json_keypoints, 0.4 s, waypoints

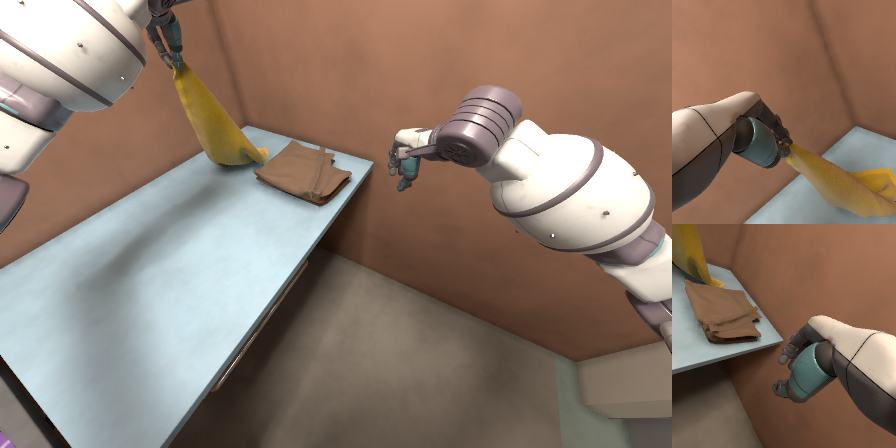R 682 -134 1054, 18 3 -98, 97 17 18, 31, tips 22 32 154, 30 84 155, 6 83 154. L 901 458 1241, 30 23 -93, -63 -68 -37, 0, tips 21 -55 151, 31 -67 154, 6 -66 153. Base. Head 3 49. Camera 209 4 1405, 66 3 -75, 5 -100 0
{"right": {"points": [660.4, -137.9, 1172.3, 657.2, -138.2, 1049.7, 706.4, -129.6, 1058.9], "thumb": [21.5, 32.3, 153.5], "index": [30.1, 83.7, 154.7], "middle": [5.8, 83.5, 154.5]}, "left": {"points": [865.8, 430.2, 1352.6, 894.9, 451.1, 1237.6, 907.6, 464.7, 1245.0], "thumb": [20.7, -55.5, 150.7], "index": [31.1, -67.4, 154.5], "middle": [6.2, -65.8, 153.3]}, "base": [0.0, 0.0, 0.000], "head": [0.048, 0.851]}

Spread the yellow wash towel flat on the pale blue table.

{"right": {"points": [660.0, -137.7, 1172.6, 657.0, -138.1, 1050.0, 706.1, -129.5, 1059.2], "thumb": [21.4, 32.6, 153.5], "index": [30.0, 83.3, 154.6], "middle": [5.8, 83.6, 154.6]}, "left": {"points": [803.8, 447.7, 1385.6, 833.3, 474.1, 1271.9, 846.1, 487.3, 1280.0], "thumb": [25.8, -86.4, 134.5], "index": [28.5, -42.2, 141.9], "middle": [7.0, -55.8, 148.6]}, "base": [0.0, 0.1, 0.000]}
